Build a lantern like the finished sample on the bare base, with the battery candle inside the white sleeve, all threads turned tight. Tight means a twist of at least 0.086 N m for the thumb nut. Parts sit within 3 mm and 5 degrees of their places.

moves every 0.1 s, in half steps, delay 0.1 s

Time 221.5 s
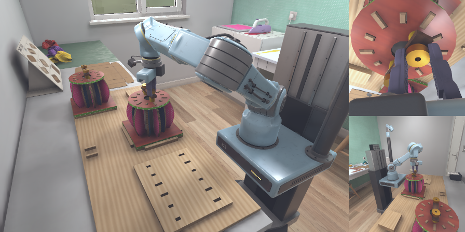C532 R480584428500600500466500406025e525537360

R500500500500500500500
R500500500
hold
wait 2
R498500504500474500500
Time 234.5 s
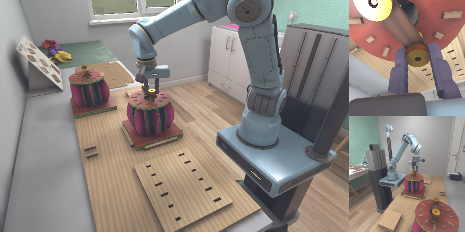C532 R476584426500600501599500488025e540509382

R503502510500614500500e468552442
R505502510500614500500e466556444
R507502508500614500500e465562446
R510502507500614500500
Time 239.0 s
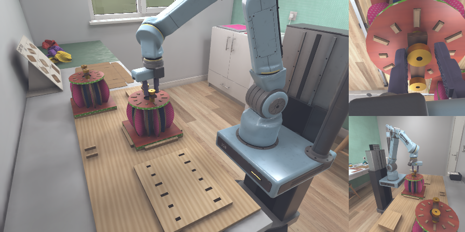C532 R481585427499600501420500440032e552494418

hold
hold
hold
R502500496500526500490e501500490
R502500494500556500500
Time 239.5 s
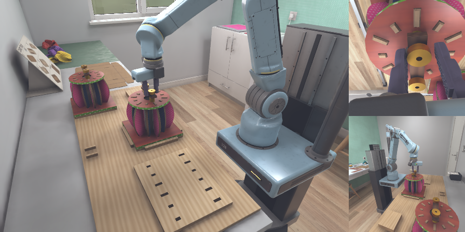C532 R481585427499600500415500447030e552494417

R503500490500578500500
R503500490500592500500
R501500490500596500500
R499500490500600500496
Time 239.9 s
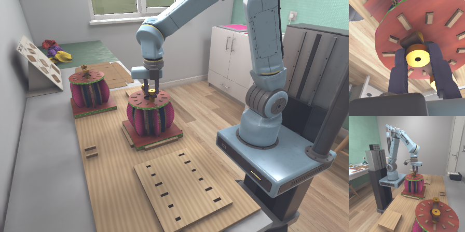C532 R482585425499600500401499511025e552494414

R497500490500600500500
R495500490500602500500e496506474
R493500492500604500500e492506469
R490500493500608500500e490506469
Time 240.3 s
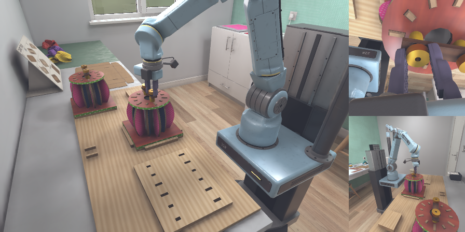C532 R480585423499600500436500577025e551495409

R490500495500610500500e490508469
R488500497500612500500
R488500499500612500500
R488500501500614500500
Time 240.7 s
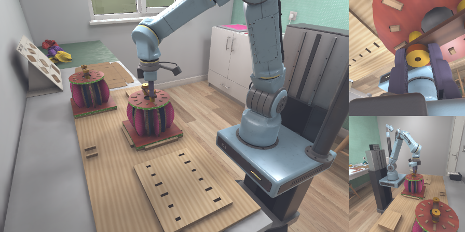C532 R478585422499600500516500599025e549497402

R488500503500616500500e481520453
R490500507500614500500e479526447
R492500507500614500500e477528446
R493500510500614500500e475530446
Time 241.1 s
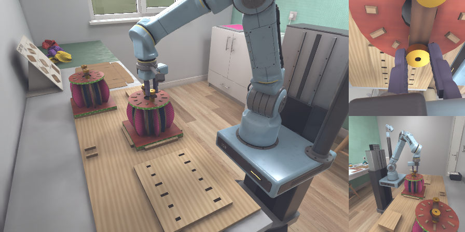C532 R476585424499600500586501550025e544503391

R497500512500612500500e474536444
R499500512500616500500
R501500512500616500500
R503500510500614500500
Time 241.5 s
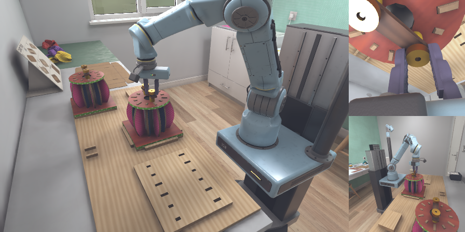C532 R476585426499600500594501466025e538511379

R507500510500612500500
R509500509500614500500
R512500507500614500500e463568448
R512500505500614500500e461574451
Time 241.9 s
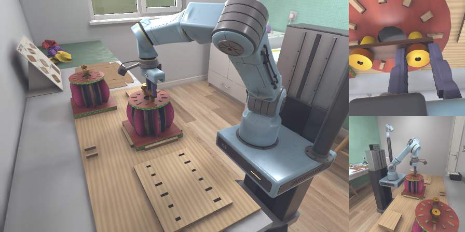C532 R478585428499600500534500406025e531524367

R512500503500606500500
R510500501500586500500
R506500500500562500510
R504500500500530500500
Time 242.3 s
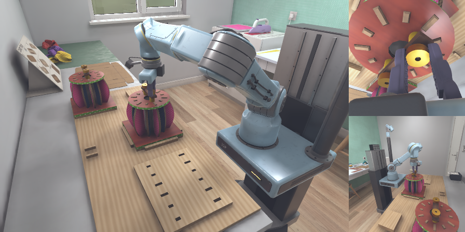C532 R480585428499600500469500405027e525536360

hold
R500502500500500498500
hold
R500500500
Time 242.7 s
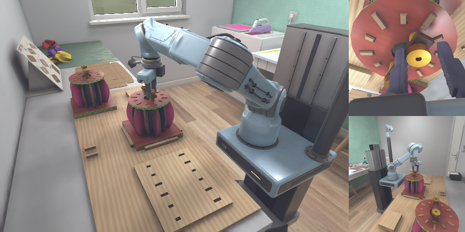C532 R480585428500600500466500406035e525537360

hold
hold
R500500500500496500500
R498500504500474500500
R494500506500446500500
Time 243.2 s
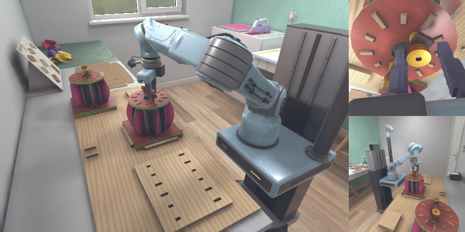C532 R480585428500600500469500405035e526535361

R490500505500416500500
R486500503500396500500
R486498499500388500500
R486498493500388500500
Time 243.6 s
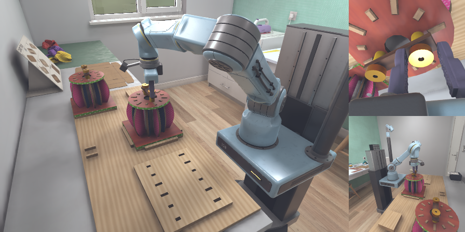C532 R477585429500600500536500407035e532522369

R487500487500388500500e531446546
R489500487500386500500e529450548
R493500486500388500500e529450552
R497500484498386500500e530452556
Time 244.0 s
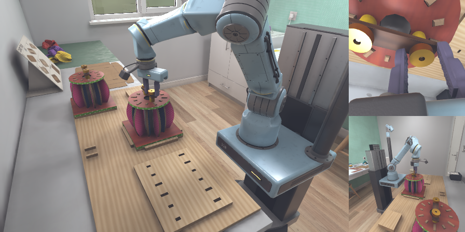C532 R475585427500600501595500468035e538510381

R501500484498388500500e529460554
R503498484500386500500
R509498487500388500500
R511500487500386500500
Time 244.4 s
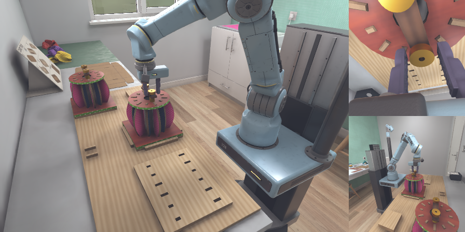C532 R475585423500600500586500551035e544502393

R513500489500386500500
R515500491500388500500e522480539
R516500497500388500500e520484535
R516500501500386500500e518484537
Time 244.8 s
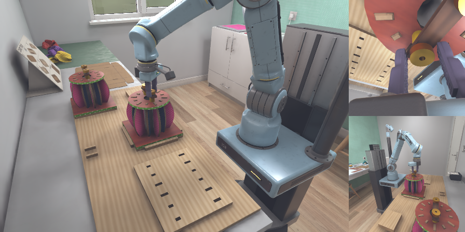C532 R478585421499600500517500599035e549497403

R516500503500386500500e518486537
R516500505500390500500e516488533
R513500509500396500500e512492529
R511500513500394500500e510494525
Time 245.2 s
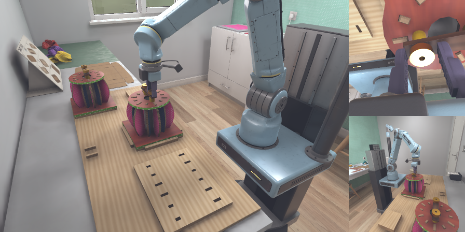C532 R481585422499600500436499577035e552495410

R507500512500398500500
R503500512500398500500
R501498514500400500500
R501498516500402500500
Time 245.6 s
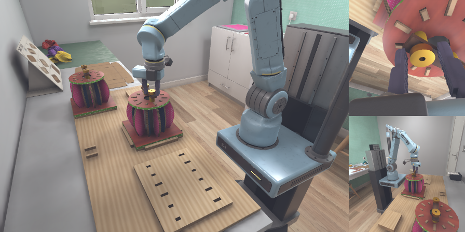C532 R483585425499600500401499510035e553494415

R497500514498404500497
R494502508500422500500
R492500503500442500500
R494500502500470500500
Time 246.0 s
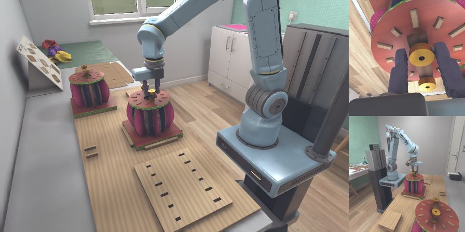C532 R482585427499600500415500448032e552494417

R498500502500490500500
hold
hold
hold
